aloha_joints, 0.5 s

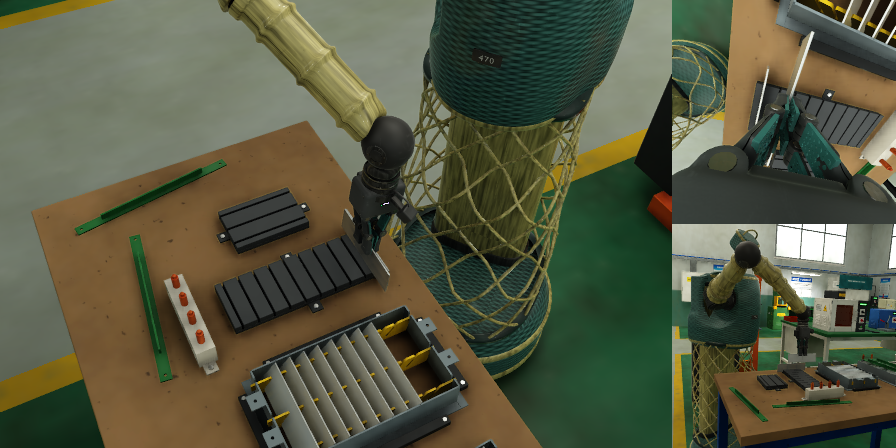R joints 119 28 51 123 94 61 32, 602 -61 123, 10 -8 -99, 80 -58 13, 2. Torso joints 702. Base. Camera 1397 290 1166, -58 -30 -76, -46 89 0
[2.077, 0.488, 0.892, 2.146, 1.638, 1.068, 0.565, 0.02, 0.702, 0.000, 0.000, 0.000]

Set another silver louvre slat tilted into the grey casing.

[2.061, 0.150, 0.901, 1.970, 1.506, 1.190, 0.793, 0.00, 0.702, 0.000, 0.000, -0.001]
